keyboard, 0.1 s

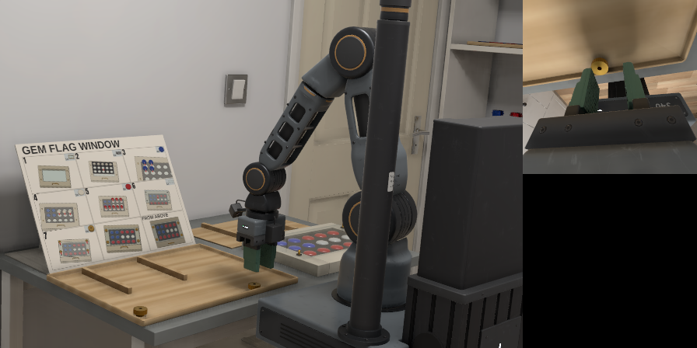R 29 501 1650, 0 100 0, 69 -1 72, 34. Base. Camera 561, 1 18 98, 100 -7 0

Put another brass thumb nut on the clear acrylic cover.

> a3 f5 s4
